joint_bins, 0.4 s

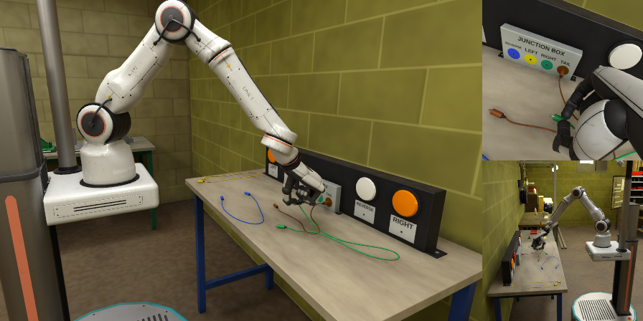R joints 33 35 108 -103 -32 108, 617 -207 58, -3 28 -96, 99 -13 -7, 0, tips 24 61 154, 25 86 155, 9 64 89, -14 61 79, -31 59 72. Torso joints 526. Base. Camera 23 -972 452, 44 87 -24, 89 -45 1

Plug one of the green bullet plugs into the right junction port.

107 116 143 130 184 157 1 129 129 128 128 127 128 128 128 128 128 128 128 128 128 128 128 128 128 128
